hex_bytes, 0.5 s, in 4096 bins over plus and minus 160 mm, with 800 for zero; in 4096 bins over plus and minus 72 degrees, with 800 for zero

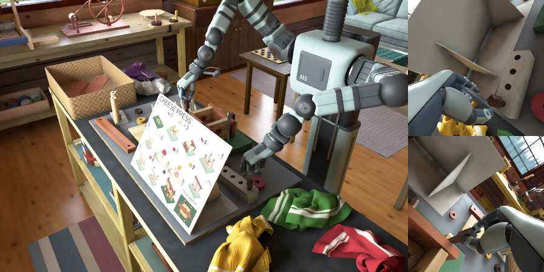R -74 629 1220, -3 100 -1, -86 -3 -51, 2, tips 14 29 104, 14 50 105, 6 38 53, -9 36 47. L 149 685 826, 0 100 0, 98 0 20, 24, tips 13 -14 105, 13 -64 106, 5 -37 63, -8 -34 55. Base. Camera 1633, 0 55 84, 100 0 0

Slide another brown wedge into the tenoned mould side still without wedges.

8007FA8B27F87F5800FFF8008008008008008008008008008008008007FD8057FE800800800B3B800800800800800800800800800800800800800800800
